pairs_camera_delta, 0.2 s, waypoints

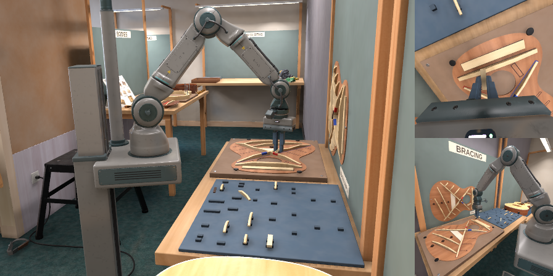R 268 39 1434, 2 97 25, -88 -10 47, 11. Base. Camera 482, -3 -97 -24

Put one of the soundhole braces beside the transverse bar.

position x=+23 y=+8 z=+26 rotation rx=+0.1 ry=+2.2 rz=+0.5 grip=-3
